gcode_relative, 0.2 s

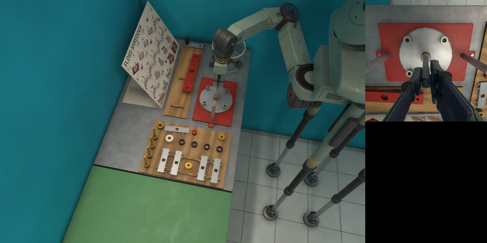R 568 -63 943, 0 0 -100, 0 100 0, 14. Base. Camera 534 832 2009, 11 -52 -84, -98 -21 0

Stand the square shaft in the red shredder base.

G91 G1 X0.0 Y0.0 Z0.0 A0.0 B0.0 C0.0 S26.6
